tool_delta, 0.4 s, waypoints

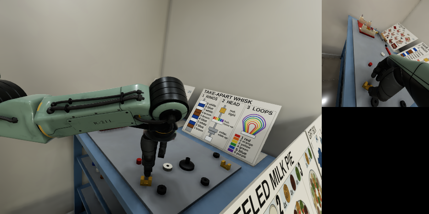R -1 291 417, 0 100 0, -2 0 100, 28, tips 20 33 148, 31 80 150, 8 80 150, -13 48 80. Base. Camera 370, 3 25 97, 99 -13 0

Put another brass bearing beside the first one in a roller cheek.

R500501543500500501502t500499500i500501500m500501500r500500500 B500500500
